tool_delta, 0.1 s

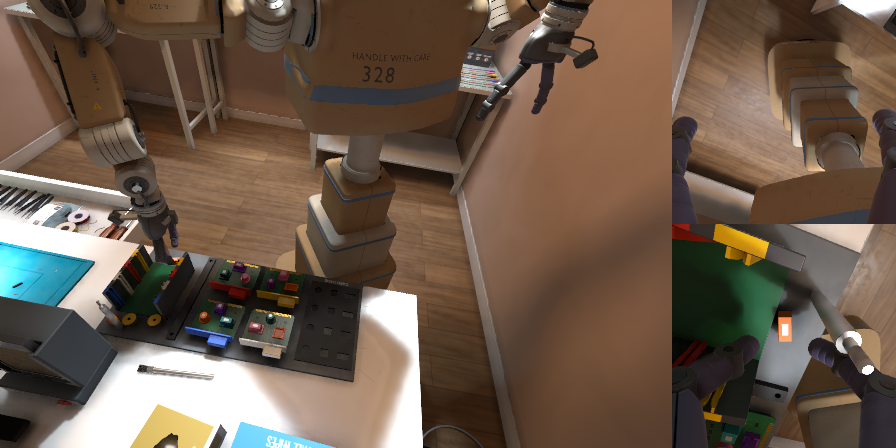R -335 630 467, 1 100 1, -15 -1 99, 36, tips 0 -26 146, 0 26 147. L 381 251 588, 0 100 0, -93 0 -38, 126, tips 0 75 146, 0 -74 147. Base. Camera 689, 8 72 69, 99 -11 0

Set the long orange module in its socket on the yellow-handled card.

R501501505501500496501i500501500 L500500500500500500500 B500500500
